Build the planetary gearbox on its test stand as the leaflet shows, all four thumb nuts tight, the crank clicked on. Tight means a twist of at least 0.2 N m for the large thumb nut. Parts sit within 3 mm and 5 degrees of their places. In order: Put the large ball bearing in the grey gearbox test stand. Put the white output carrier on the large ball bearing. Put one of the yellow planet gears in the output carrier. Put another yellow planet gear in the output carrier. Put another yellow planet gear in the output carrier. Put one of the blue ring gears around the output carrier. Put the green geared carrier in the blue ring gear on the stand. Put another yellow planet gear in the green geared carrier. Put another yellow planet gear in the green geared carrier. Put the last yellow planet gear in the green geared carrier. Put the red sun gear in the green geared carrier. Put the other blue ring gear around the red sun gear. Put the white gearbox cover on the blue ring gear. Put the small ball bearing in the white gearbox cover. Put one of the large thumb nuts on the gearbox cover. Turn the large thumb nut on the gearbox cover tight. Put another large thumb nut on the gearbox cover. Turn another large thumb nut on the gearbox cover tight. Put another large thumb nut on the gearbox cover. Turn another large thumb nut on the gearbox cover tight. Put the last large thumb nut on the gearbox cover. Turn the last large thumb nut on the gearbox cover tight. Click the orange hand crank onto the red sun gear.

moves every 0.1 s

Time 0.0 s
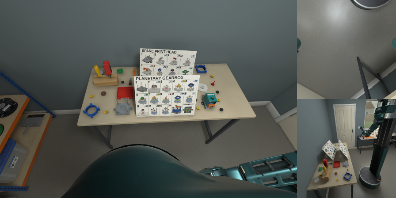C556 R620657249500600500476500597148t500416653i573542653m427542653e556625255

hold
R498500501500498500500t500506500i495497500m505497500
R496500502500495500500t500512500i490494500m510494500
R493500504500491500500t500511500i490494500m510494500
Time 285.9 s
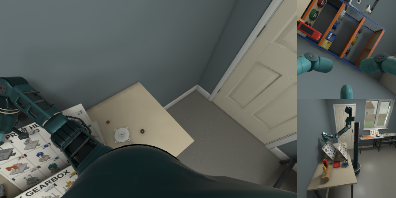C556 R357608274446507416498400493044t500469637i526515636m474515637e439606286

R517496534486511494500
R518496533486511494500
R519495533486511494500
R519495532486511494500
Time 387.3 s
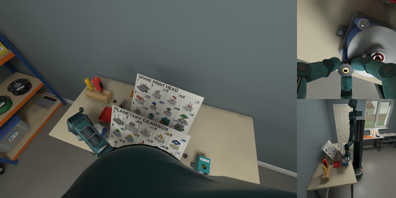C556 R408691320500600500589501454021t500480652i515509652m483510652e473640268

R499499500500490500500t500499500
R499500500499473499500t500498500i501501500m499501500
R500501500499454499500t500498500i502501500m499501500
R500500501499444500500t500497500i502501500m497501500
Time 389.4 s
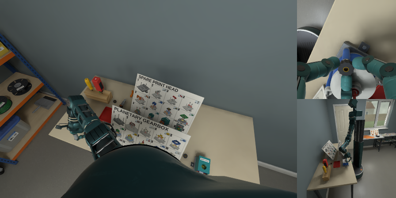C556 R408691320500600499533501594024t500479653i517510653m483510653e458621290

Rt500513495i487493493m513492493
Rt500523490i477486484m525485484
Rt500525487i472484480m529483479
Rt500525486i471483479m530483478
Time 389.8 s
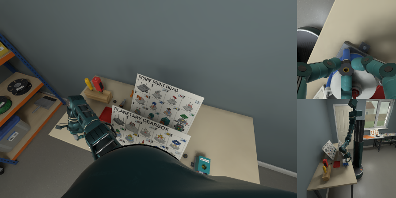C556 R408691320500600499533501594019t500482652i515509652m484509652e458622289

Rt500526485i469482477m531482476
hold
Ri470482477
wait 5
R501499501
hold
hold
R500499501501516500500
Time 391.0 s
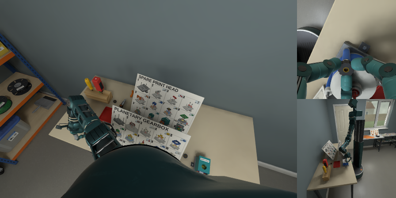C556 R408691320500600499533501594019t500482652i515509651m485509652e458621290

R500499501501533499500
R501499501500542500500
R501499501500543500500
R500499501501542500500
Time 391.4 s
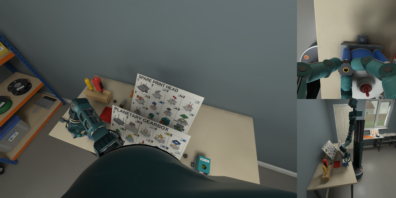C556 R408691320500600499576500565018t500482652i515508651m485509652e465630283

R500499501501539500500
R500499501501526501500
hold
R500499501
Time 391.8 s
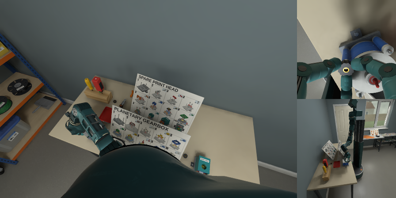C556 R408691320500600500595500532018t500482652i515508651m485509652e469635278

hold
R500499501500502500500
R500499501500512500500
R500499501500524500500
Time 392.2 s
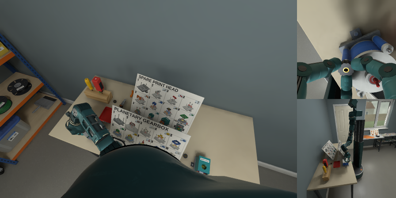C556 R408691320500600500597500526018t500482652i515508651m485509652e470635277

R500499501500529500500
R500499501501529500500
R500499501501519500500
hold
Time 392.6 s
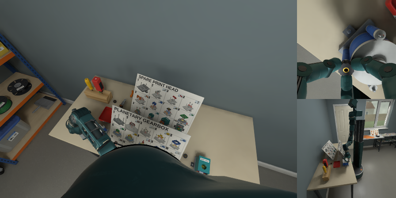C556 R408691320500600500600500490018t500482652i515508651m485509652e472638272

hold
hold
R500499501500512500500m531481476
R500499501500523500500
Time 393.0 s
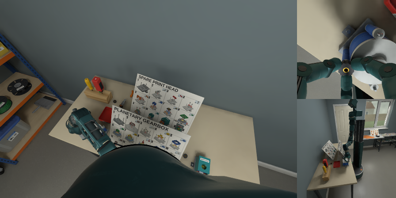C556 R408691320500600500599500484018t500482652i515508651m485509652e473638271

R500499501500528500500
R500499501500526500500
R500499501500517500500
hold
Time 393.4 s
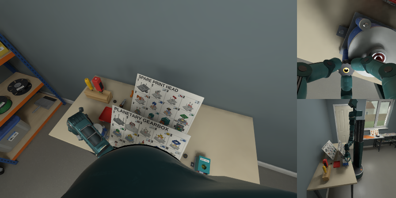C556 R408691320499600499588500453018t500482652i515508651m485509652e473639269

Rm531481476
Rm531481476
Rt500520489i477486484m524485483
Rt500507497i491495496m509494496
Rt500499500i501500500m499500500
R500499501t500499500
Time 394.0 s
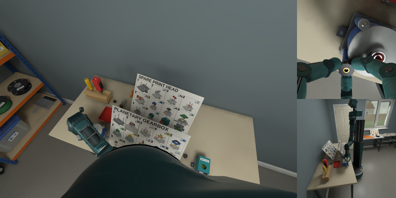C556 R408691320499600500588501452022t500481652i516509652m482510653e473639268

Rt500498500i501501500m499500500
Rt500498500i502501500m500500499
Rt500496500i503502500m499501499
Rt500497500
hold
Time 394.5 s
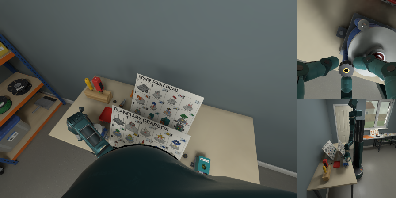C556 R408691321499600500588500452028t500478652i518511652m480511652e473639268

hold
R500500499500497500500
R501500499500482499500
R501501500500465499500i501501500m499500500
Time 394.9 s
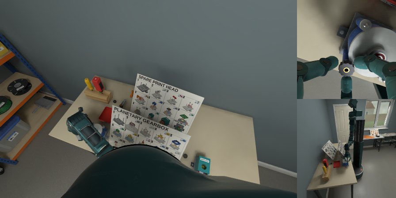C556 R408691320500600500590500456029t500477652i519511652m480512652e473639269

R500501501500455500500t500499500
R500500501500453501500i502501500m499501500
R500499501500453501500
R500500500499453500500
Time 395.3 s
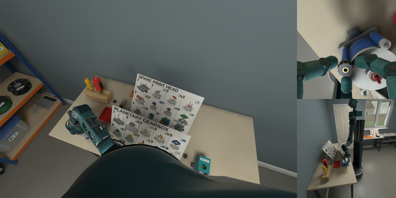C556 R408691320500600500597500526032t500476652i521512652m479512652e470635276

R500500500499453500500
R499499501500456500500
R499499501500472500500
hold
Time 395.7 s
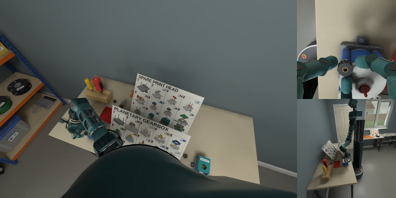C556 R408691320500600500566500575032t500476652i521512652m479512652e464628284

R501500499
hold
hold
hold
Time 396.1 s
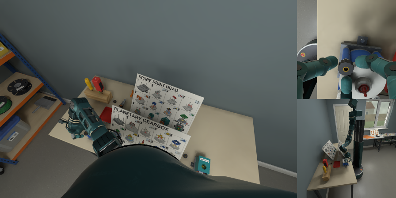C556 R408691320500600500566500575032t500476652i521512652m479512652e464628285

hold
R500501501
hold
R500500500
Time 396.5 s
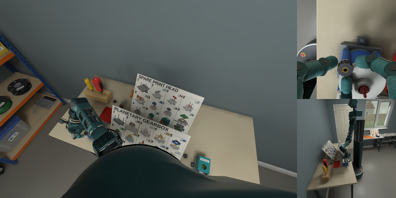C556 R408691320500600500566500575032t500476652i521512652m479512652e464628285

hold
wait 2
Rt500504500i497498500m503498500
hold
R500500500t500504500i497498500m503498500
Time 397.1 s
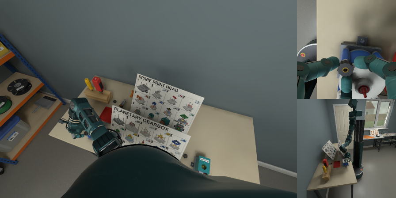C556 R408691320500600500566500575027t500479652i519511652m481511652e464628285

Ri496498500m504498500
Rt500499500
Ri496498500m501499500
Ri496498500m499500500
Rt500506498i494497497m507496497
Rt500513495i486492492m515491492
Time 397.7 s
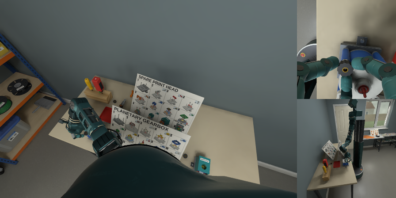C556 R408691320500600500566500575023t500478652i515509653m482510652e464628285

Rt500515494i484491490m519489490
Rt500516492i481489488m521488488
Rt500519490i478488485m523487485
Ri479488486
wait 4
R500499499
R500498498
hold
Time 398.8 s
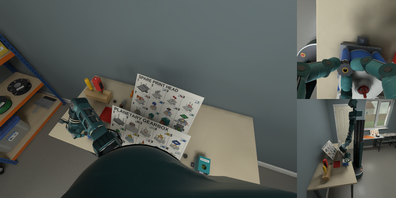C556 R408691320500600500566500575019t500480652i514508651m484509652e464628284

Rt500521489i476486484m526485483
Rt500524487i473485481m529484479
R500499499500502500500t500526485i471483478m532482476
R500499499500512500500
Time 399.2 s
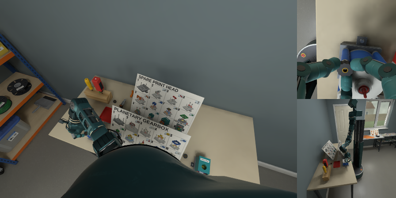C556 R408691320500600500568500573019t500481652i514508651m484509652e464628284

R500498499500523500500
R500498499500529501500
R500498499500528501500
R500498499500518500500
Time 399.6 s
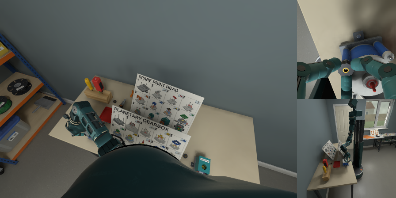C556 R408691320500600499590500544019t500481651i514508651m485509652e468633279

R500499499500508500500
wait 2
Rt500519490i477487485m525486484
Rt500507497i492495496m509495496
Rt500499500i501500500m499500500
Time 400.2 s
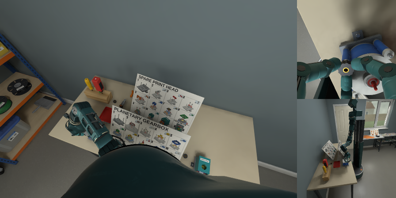C556 R408691320500600500591500542020t500481652i515509652m484509652e469634279

Rt500499500
Rt500498500i501500500m499501500
Rt500498499i501500499m499501499
Rt500497499i501501499m498501499
Rt500499500
R500499500
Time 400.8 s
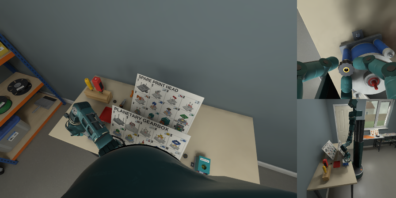C556 R408691320500600500591500541027t500477651i518510651m481511651e469634279

R500494500
R500488500t500501500
R500482500i501501500
R500480500t500499501i502501501m499501501
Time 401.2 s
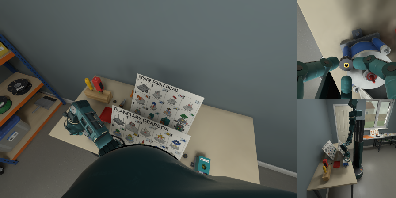C556 R408687320500600500591500540027t500478651i518510651m481511651e469634279

R500486500t500498501i503502501
Rm498501501
Rt500498500
hold
hold
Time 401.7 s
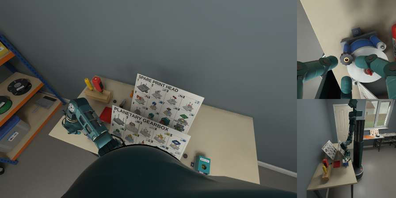C556 R408683320500600500591500541033t500475652i521512652m479512652e468633279

hold
hold
R500500501
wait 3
R504498506500501500500
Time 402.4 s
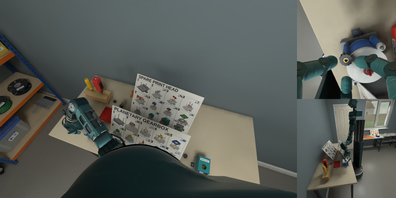C556 R408683320500600500591500540033t500475652i521512652m479512652e468633279

R508496513500503500500
R512493522500505500500
R516490528500507500500
R522487536501509500500
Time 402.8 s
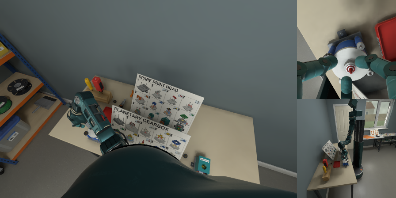C556 R414680330500600500594500533033t500475652i521512652m479512652e470632283

R526486541501511499500
R529485544501512499500
R530485543501512500500
R532486542501512500500
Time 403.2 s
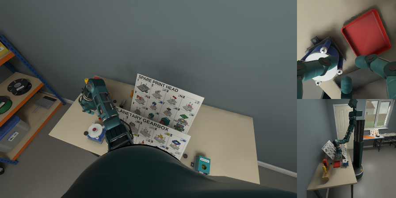C556 R426674348500600501599500516033t500475652i521512652m479512652e473628292

R534486541502512499500
R537486539502513499500
R540486536501513500500
R544489530501513500500
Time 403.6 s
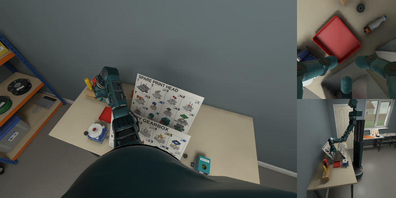C556 R442668365500600502600500498033t500475652i521512652m479512652e479623301

R548493523501513499500
R552495512501514500500
R554495502502514500500
R554497494502513500500
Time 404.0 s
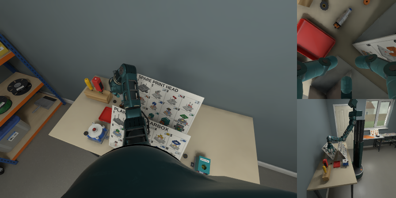C556 R464666369501600504597500478033t500475652i521512652m479512652e489625301

R554498489502513499500
R553499485502513499500
R552501482501513499500
R552502481501513500500
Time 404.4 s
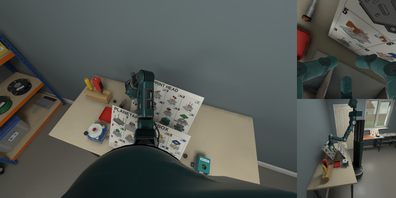C556 R486665363502600506591501460033t500475652i521512652m479512652e499633292

R552501480500513500500
R551501480499512499500
R551501480499512499500
R552501481499512500500
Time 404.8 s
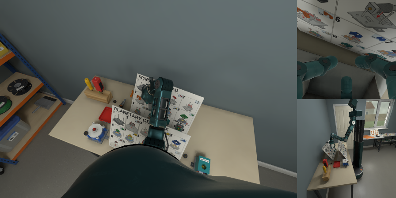C556 R508666354503600506583501444033t500475652i521512652m479512652e507637284

R548501482499511500500
R530501488499507500500
R511500495
R500500500499500499500
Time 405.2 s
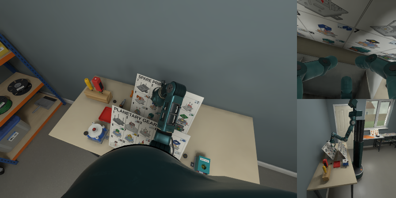C556 R519666350503600505578501437033t500475652i521512652m479512652e511638281

R498500501
hold
R504500499500501500500
R522500491499505501500
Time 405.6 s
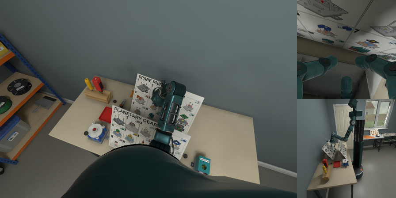C556 R520666350503600504577500436033t500475652i521512652m479512652e512638281

R540501483498509501500
R550502478498511501500
R551502477499512501500
R550502475499512500500
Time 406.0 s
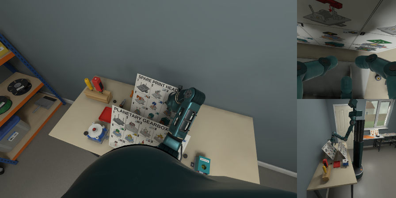C556 R538667342502600502567500426033t500475652i521512652m479512652e518638277

R548503474498512500500
R547503472498512500500
R546503470499512500500
R544503466499513500500
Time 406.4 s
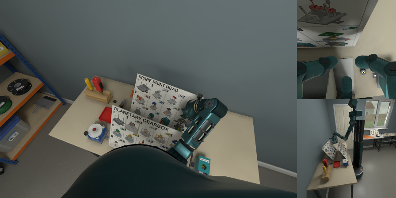C556 R560668329501600500551499414033t500475652i521512652m479512652e526638272

R541504463499513500500
R537505459499512500500
R533506457499512500500
R529507454499513500500
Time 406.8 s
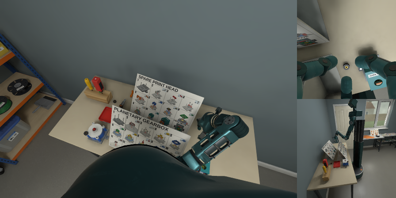C556 R574670314500600499537499407033t500475652i521512652m479512652e530639265

R526508452499513499500
R523509451500512499500
R520510450499512499500
R518510449499513499500
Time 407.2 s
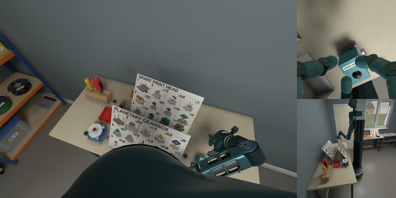C556 R585674291500600498517498401033t500475652i521512652m479512652e530641256

R517511449499514500500
R515514449500514499500
R512517449500514499500
R508522451500515499500
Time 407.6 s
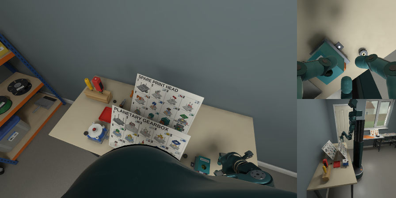C556 R591681269501600499496499400033t500475652i521512652m479512652e528642248

R503528455500516500500
R496536465500516501500
R493539476500515500500
R493534487500510500500
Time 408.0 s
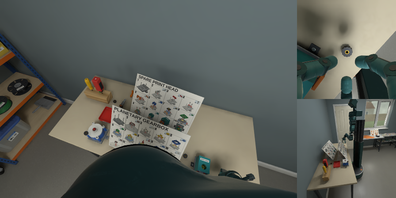C556 R590695256500600500474500403033t500475652i521512652m479512652e521644243

R496524495
R499512500
hold
hold
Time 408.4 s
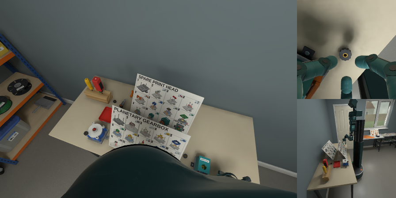C556 R589700255500600500473500404033t500475652i521512652m479512652e519645243

R500500500
R500502500
R502509501
R504516503
